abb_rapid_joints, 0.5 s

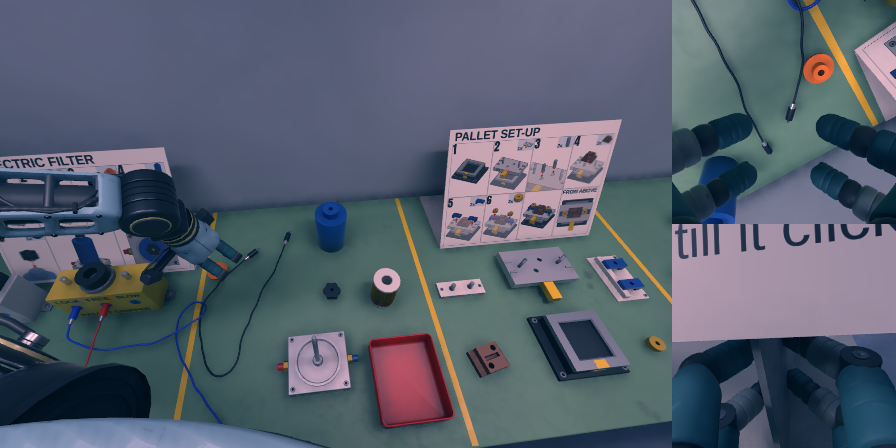R joints -51 11 65 123 150 46 18, 101 -744 311, 7 -100 -1, -85 -5 -52, 0, tips 19 -8 130, 19 4 131, -19 7 131, -19 -5 131. L joints -3 105 -20 138 67 -59 -50, 353 341 166, 24 7 -97, 25 96 14, 36, tips 19 26 110, 19 -26 110, -19 -25 110, -19 26 110. Torso joints 851. Base. Camera 120 24 664, 60 17 -78, 28 -96 0
T_ROB_R: MoveAbsJ [-50.9,10.8,65.3,123.4,150.0,46.4,17.8], vmax, fine, tool0;
T_ROB_R: g_MoveTo 0.0;
T_ROB_R: Set_thumb [18.5,-8.4,130.1];
T_ROB_R: Set_index [18.6,4.3,130.7];
T_ROB_R: Set_middle [-18.6,7.3,130.6];
T_ROB_R: Set_ring [-18.6,-5.2,130.7];
T_ROB_L: MoveAbsJ [-3.2,104.7,-19.8,138.3,67.3,-58.7,-50.3], vmax, fine, tool0;
T_ROB_L: g_MoveTo 35.6;
T_ROB_L: Set_thumb [18.6,25.9,110.2];
T_ROB_L: Set_index [18.6,-26.0,110.3];
T_ROB_L: Set_middle [-18.6,-25.4,109.9];
T_ROB_L: Set_ring [-18.6,25.5,109.8];
Set_torso [850.5];
Set_base [0.0,0.0,0.0];

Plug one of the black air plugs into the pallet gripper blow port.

T_ROB_R: MoveAbsJ [-50.6,10.6,65.3,123.4,149.6,46.2,18.1], vmax, fine, tool0;
T_ROB_R: Set_thumb [18.8,15.3,115.4];
T_ROB_R: Set_index [18.6,-20.0,115.6];
T_ROB_R: Set_middle [-18.6,-26.0,107.5];
T_ROB_R: Set_ring [-18.6,24.5,108.9];
T_ROB_L: MoveAbsJ [-3.3,104.7,-19.9,138.2,67.2,-58.6,-50.3], vmax, fine, tool0;
T_ROB_L: g_MoveTo 35.8;
T_ROB_L: Set_thumb [18.5,26.2,110.3];
T_ROB_L: Set_index [18.6,-26.4,110.4];
T_ROB_L: Set_middle [-18.6,-25.6,110.0];
T_ROB_L: Set_ring [-18.6,26.4,109.9];
